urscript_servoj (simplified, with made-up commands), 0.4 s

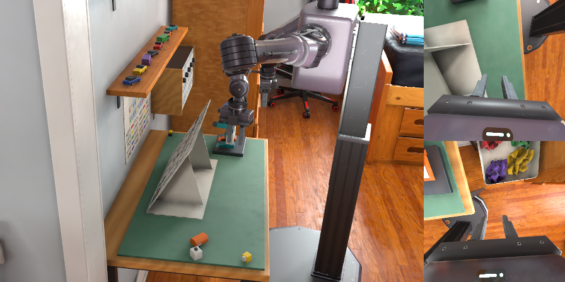R joints 92 80 -125 125 -62 -18 -59, 304 -320 139, 0 0 -100, 18 -98 0, 36. L joints 105 61 -129 138 -67 -13 67, 289 221 195, 0 0 -100, -100 8 0, 32. Torso joints 760. Base. Camera -101 1712 954, 27 -85 -45, -94 -32 4
right: servoj([1.6125, 1.3990, -2.1766, 2.1894, -1.0893, -0.3099, -1.0360])
right: rq_move(172)
left: servoj([1.8324, 1.0680, -2.2431, 2.4119, -1.1698, -0.2354, 1.1777])
left: rq_move(180)
set_torso([0.760])
set_base([0.000, 0.000, 0.0000])

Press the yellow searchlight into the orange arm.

right: servoj([1.6105, 1.3944, -2.1775, 2.1851, -1.0856, -0.3101, -1.0362])
left: servoj([1.8075, 1.6352, -2.3655, 2.3417, -1.1575, -0.3922, 0.4313])
set_torso([0.761])
set_base([0.000, 0.000, -0.0003])
